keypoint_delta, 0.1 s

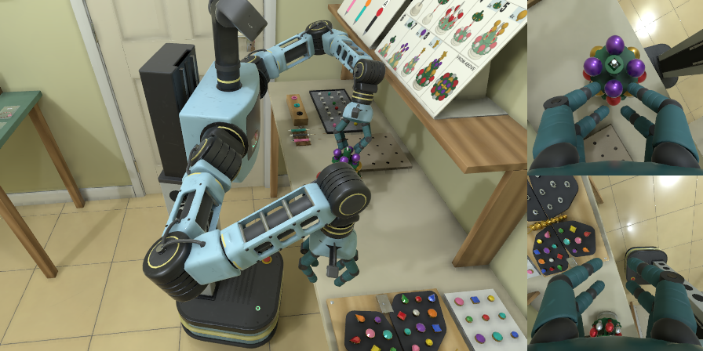R 123 596 398, 0 100 0, -99 0 17, 32, tips 19 -24 131, 19 24 131, -19 23 131, -19 -24 131. L 260 627 857, -16 93 -34, -91 0 42, 34, tips 18 24 131, 19 -27 131, -19 -16 129, -19 16 129. Base. Camera 1601, 0 65 76, 100 0 0

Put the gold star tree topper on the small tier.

R500500500496500500505500499t500501500i500500500m500500500r500500500 L497481508509501496504501507t500501501i500503500m500494502r500507502 B500500500
